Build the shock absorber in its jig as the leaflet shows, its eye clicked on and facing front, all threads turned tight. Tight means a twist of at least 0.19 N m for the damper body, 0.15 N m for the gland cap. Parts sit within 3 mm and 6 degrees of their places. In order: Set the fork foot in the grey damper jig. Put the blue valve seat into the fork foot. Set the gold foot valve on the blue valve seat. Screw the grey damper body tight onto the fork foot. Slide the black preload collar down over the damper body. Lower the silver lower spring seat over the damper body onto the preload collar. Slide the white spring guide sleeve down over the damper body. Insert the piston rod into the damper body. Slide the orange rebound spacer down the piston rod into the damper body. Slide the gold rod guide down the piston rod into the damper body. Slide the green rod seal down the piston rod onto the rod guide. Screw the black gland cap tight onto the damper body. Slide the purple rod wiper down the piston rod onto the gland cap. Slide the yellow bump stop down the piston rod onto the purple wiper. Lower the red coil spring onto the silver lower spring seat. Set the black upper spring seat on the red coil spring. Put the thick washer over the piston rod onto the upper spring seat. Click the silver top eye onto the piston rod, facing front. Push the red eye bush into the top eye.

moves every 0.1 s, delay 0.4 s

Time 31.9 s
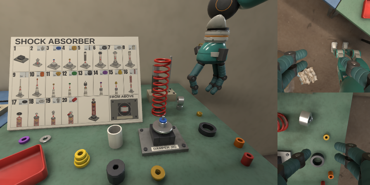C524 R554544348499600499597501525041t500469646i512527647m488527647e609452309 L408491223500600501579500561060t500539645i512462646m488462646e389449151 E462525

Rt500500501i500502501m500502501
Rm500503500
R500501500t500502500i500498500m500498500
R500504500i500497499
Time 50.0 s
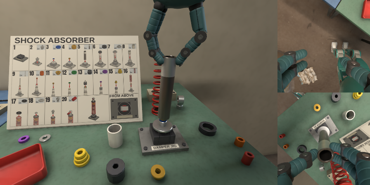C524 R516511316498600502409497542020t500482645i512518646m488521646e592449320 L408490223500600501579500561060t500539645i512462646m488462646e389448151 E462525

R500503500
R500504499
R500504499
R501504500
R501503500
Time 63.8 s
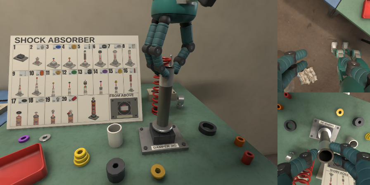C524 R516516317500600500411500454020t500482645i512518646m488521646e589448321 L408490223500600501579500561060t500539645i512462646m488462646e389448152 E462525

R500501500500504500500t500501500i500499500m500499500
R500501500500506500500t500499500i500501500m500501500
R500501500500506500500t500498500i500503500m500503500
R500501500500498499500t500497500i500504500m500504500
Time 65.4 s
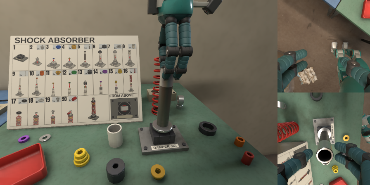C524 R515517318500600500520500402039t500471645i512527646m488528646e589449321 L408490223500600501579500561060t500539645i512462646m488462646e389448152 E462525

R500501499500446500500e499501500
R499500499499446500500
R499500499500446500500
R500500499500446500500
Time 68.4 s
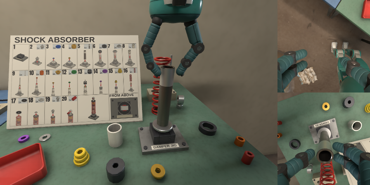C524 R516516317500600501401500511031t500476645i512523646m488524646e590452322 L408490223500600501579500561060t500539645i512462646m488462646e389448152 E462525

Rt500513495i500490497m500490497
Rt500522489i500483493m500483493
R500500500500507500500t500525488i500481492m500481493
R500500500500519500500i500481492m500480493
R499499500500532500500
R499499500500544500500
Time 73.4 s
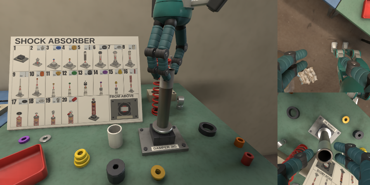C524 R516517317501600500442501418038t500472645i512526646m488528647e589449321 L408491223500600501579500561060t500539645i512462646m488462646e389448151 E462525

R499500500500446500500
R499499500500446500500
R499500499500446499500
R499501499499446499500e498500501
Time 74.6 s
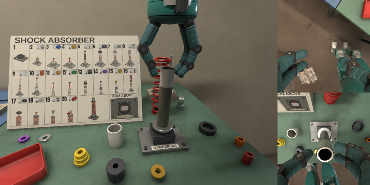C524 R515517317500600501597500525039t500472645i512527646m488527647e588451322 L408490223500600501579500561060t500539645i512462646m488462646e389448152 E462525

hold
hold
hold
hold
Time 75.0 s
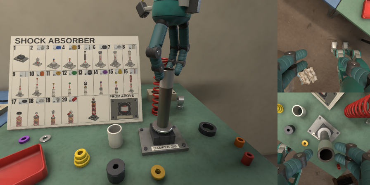C524 R515517316500600500560500580039t500472645i512527646m488527647e588451322 L408490223500600501579500561060t500539645i512462646m488462646e389448152 E462525

R499500500t500504500i500496500m500496500
R499500501t500505500i500495500m500495500
Rt500505500m500495500
Rt500505500i500495500m500495500
Rt500505500i500495500m500495500
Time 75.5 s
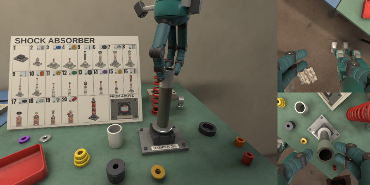C524 R515517317500600500556500583039t500472645i512527646m488527647e588451322 L408490223500600501579500561060t500539645i512462646m488462646e389448152 E462525

Rt500505500i500495500m500498500
Rt500502500i500495500m500501500
R500500500500502500500t500506498i500495499m500494498
R500500500500510500500t500519492i500486495m500483494
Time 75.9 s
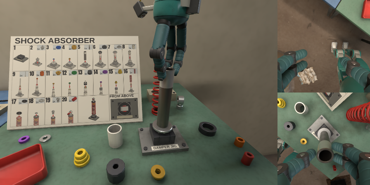C524 R515517317500600500556500583027t500478645i512521646m488522647e588451322 L408490223500600501579500561060t500539645i512462646m488462646e389448151 E462525

R500500500500520500500t500528486i500479491m500476491
R499500501500530501500
R499500501500537501500i500479491m500477491
R500500501500540500500
R500500501500540500500e500495499
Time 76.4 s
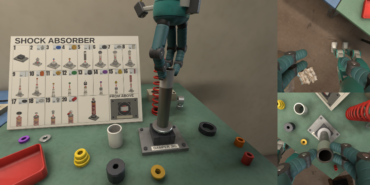C524 R515517317500600500558500581023t500480646i512519647m488521647e588451322 L408490223500600501579500561060t500539645i512462646m488462646e389448151 E462525

R500500501500540500500
R501500501500538500500
R501500500500530500500
R500500500500521501500
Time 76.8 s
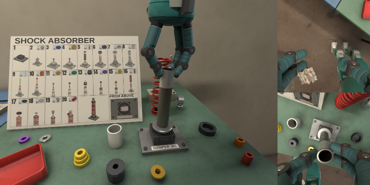C524 R514517317500600500592500539020t500482645i512518646m488520646e588452322 L408490223500600501579500561060t500539645i512462646m488462646e389448151 E462525

R500500500500517501500
R500499500500516500500
R500499500500516500500
R500500500501515500500
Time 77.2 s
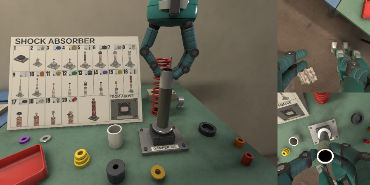C524 R515518318500600500599500486020t500482645i512518646m488520646e588451322 L408491223500600501579500561060t500539645i512462646m488462646e389449151 E462525

R500500500501515500500
R500500500500516500500
R500500500500516500500
R501499500500516500500
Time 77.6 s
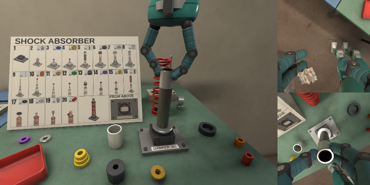C524 R515518318500600500592500462020t500482645i512518646m488520646e588451322 L408491223500600500579500561060t500539645i512462646m488462646e389449151 E462525

R501499500500516501500t500528485i500478490m500476490
R500500500500516501500t500531483i500475489m500473489
R500500500500515500500t500534480i500473487m500470487
R500500500500515500500t500536478i500472486m500469485
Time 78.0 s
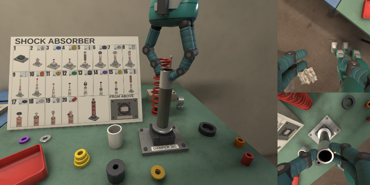C524 R515518318500600500581500441020t500482645i512518646m488520646e588451322 L408491223500600501579500561060t500539645i512462646m488462646e389449151 E462525

R500500500500512500500
R500500500500500500500t500535479
hold
hold
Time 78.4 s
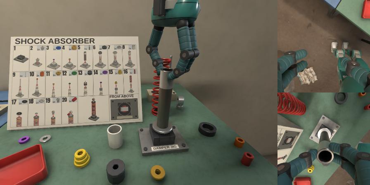C524 R515518318500600500565500424019t500482645i512517646m488520646e589451322 L408491223500600501579500561060t500539645i512462646m488462646e389449151 E462525

hold
hold
R500500500500501500500i500473487
R500500500500505500500t500530484i500478490m500473489
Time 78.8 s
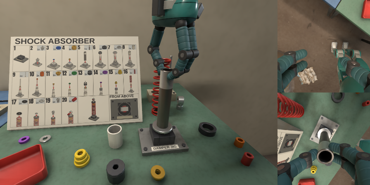C524 R515518318500600499560499420019t500482644i512517646m488520646e589451322 L408491223500600501579500561060t500539645i512462646m488462646e389449151 E462525

R500500500500509500500t500527486i500480491m500475490
Rt500530483i500477489m500472488
R500500500501503500500t500534480i500474488m500469486
Rt500535479i500473487m500468485
hold
Rt500528486i500479491m500475490
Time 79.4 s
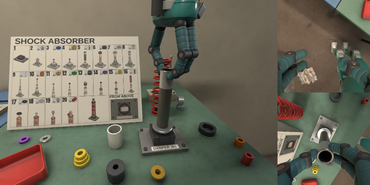C524 R515518318500600499557499418019t500482645i512517646m488520646e589451322 L408491223500600501579500561060t500539645i512462646m488462646e389449151 E462525

Rt500510497i500493498m500491498
Rt500499500i500501500m500501500
Rt500498500i500502500m500502500
Rt500497500i500503500m500503500
Rt500497500i500504500m500503500
Rt500493500i500509500m500506500
Rm500504500
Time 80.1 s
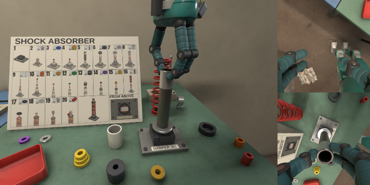C524 R515518318500600500553500416021t500481645i512517646m488521647e589451322 L408491223500600501579500561060t500539645i512462646m488462646e389449151 E462525

Ri500505500
hold
hold
hold
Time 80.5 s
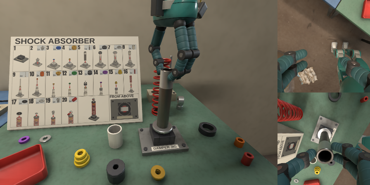C524 R515518318500600500553500415030t500476645i512522646m488525647e589451322 L408491223500600501579500561060t500539645i512462646m488462646e389449151 E462525

R500494500t500491500i500509500m500508499
R500487500t500486500i500514500m500513499
R504478502500499500500m500512500
R510474503499497500500
R518481504500491500500
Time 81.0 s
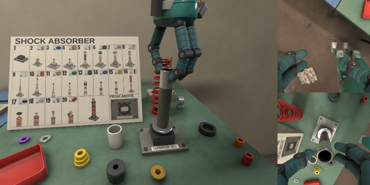C524 R515518318500600500553500415039t500472645i512527646m488528647e589451322 L408491223500600501579500561060t500539645i512462646m488462646e389449151 E462525

R524492506500485500500
R528500507500482500500
R530505507500482500500
R528513506500482500500
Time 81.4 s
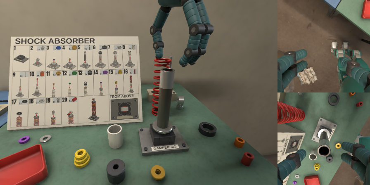C524 R518508319500600500556500417064t500459645i512540646m488540647e592448320 L408491223500600501579500561060t500539645i512462646m488462646e389449151 E462525

R523521506500482500500
R519526505500482499500
R517528504500482499500
R516528503500482500500
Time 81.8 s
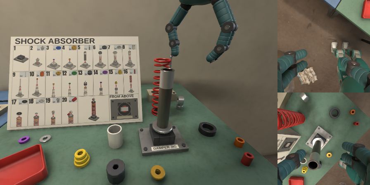C524 R530509322499600500576500435065t500458645i512541646m488540647e603446312 L408491223500600501579500561060t500539645i512462646m488462646e389449151 E462525

R516528503500482500500
R516529504500482500500
R516528504500483500500
R516528504500482500500
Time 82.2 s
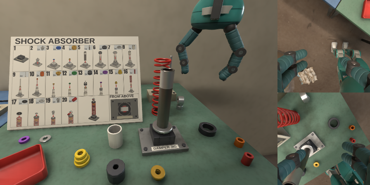C524 R539520324500600500591500458065t500458645i512541646m488540647e609447307 L408491223500600501579500561060t500539645i512462646m488462646e389449151 E462525

R516529503500483500500
R513529502500486500500
R510529502500489500500
R505524501500493500500
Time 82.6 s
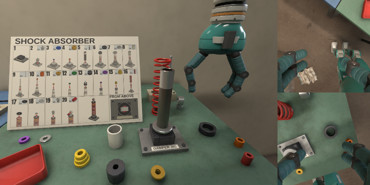C524 R545533325500600499599500483065t500458645i512541646m488540647e611447305 L408491223500600501579500561060t500539645i512462646m488462646e389449151 E462525

R502516500
R500508500
hold
hold
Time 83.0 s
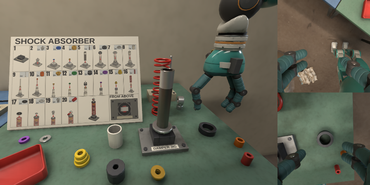C524 R551546326500600499600500503065t500458645i512541646m488540647e612450306 L408491223500600501579500561060t500539645i512462646m488462646e389449151 E462525

hold
hold
hold
R500499500
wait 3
R500503500t500504500i500497500m500497500
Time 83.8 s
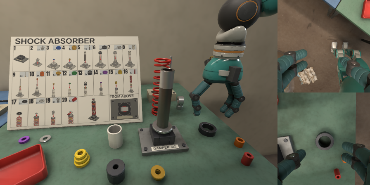C524 R551549327500600499600500504065t500458645i512541646m488540647e611451307 L408491223500600501579500561060t500539645i512462646m488462646e389449151 E462525

R500508500t500517498i500487499m500487499
R500515500t500505500i500496500m500496500
R500521501t500519496i500485498m500485497
R500524501501500501500t500494501i500503501m500504500e493507508
R500523500e493508508
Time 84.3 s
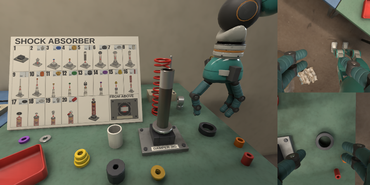C524 R551549327500600499600500504065t500459645i512541646m488540647e611452307 L408491223500600501579500561060t500539645i512462646m488462646e389449151 E462525

R499516500m500508501
R500510500
R500504501
hold
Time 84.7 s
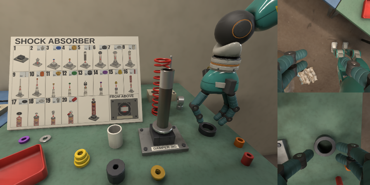C524 R551557327500600500600500504038t500474644i512529646m488529645e609455310 L408491223500600501579500561060t500539645i512462646m488462646e389449151 E462525

hold
hold
Rt500505500i500495500m500495500
hold
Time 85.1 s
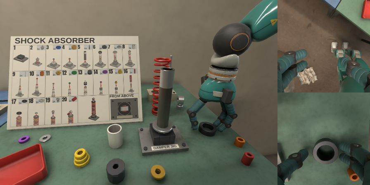C524 R550562327499600500600501504056t500463645i512536647m488536646e607457312 L408490223500600501579500561060t500539645i512462646m488462646e389448151 E462525

Rt500505500i500495500
Rt500505500i500495500m500495500
Rt500505500i500494500m500495500
Rt500505500
Rt500502499i500498499m500499500
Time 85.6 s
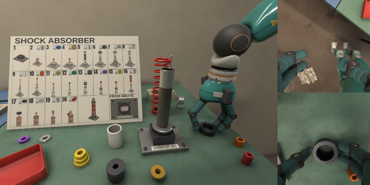C524 R551562327499600500600501504049t500467645i512532647m488533646e607457312 L408490223500600501579500561060t500539645i512462646m488462646e389448151 E462525

Rt500507498i500495498m500496499
Rt500512496i500491497m500492498
Rt500514497i500489498m500490498
Rt500513497i500489498
Rm500490498
hold
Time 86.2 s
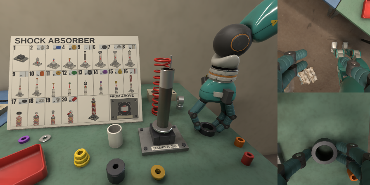C524 R551562327499600500600501504043t500470646i512529647m488530647e607457312 L408490223500600501579500561060t500539645i512462646m488462646e389448152 E462525

hold
R500493500
R499484500
R495470498500497500500
R491459495500494500500
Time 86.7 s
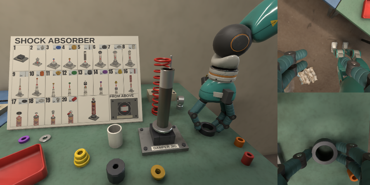C524 R551562327499600500600501504041t500471645i512529647m488529646e607457312 L408490223500600501579500561060t500539645i512462646m488462646e389448151 E462525

R488451494500491499500
R486448492500489499500
R484447492500488500500
R484448491499487500500
